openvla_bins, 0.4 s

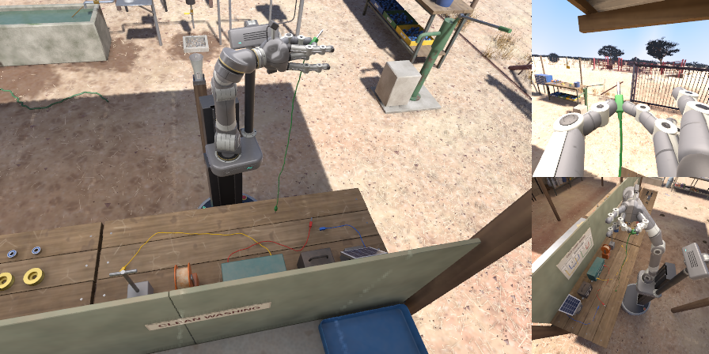R 141 -434 1031, 88 -36 32, 48 70 -52, 8, tips 0 -18 175, 30 95 177, 0 13 177, -30 94 176. Camera 1554, 6 -62 -79

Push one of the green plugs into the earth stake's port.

128 128 128 128 128 128 0 128 128 128 128 128 128 128 128 128 128 128 128
